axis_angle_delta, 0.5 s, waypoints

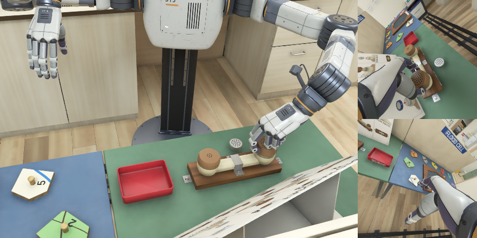R 486 -332 224, 0 0 -100, 100 0 0, 96, tips 15 -12 123, 21 106 124, 4 106 125, -13 107 122, -28 104 102. L 618 235 83, 0 1 -100, -29 96 1, 50, tips 16 -15 124, 24 -79 125, 6 -79 125, -10 -40 62, -21 -40 56. Camera 1240 -24 701, -75 2 -66, -1 100 5

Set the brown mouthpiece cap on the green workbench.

right position: 0.0 0.0 0.0; rotation: -0.05 0.25 -0.97 0.1
left position: 0.0 0.0 0.2; rotation: 0.00 -0.01 1.00 50.5; gripper: 3.5; thumb: 0.3 -4.2 -1.3; index: -0.2 2.2 -0.4; middle: 0.0 2.2 -0.6; ring: 0.0 -0.1 -0.4; little: 0.0 -0.1 -0.4
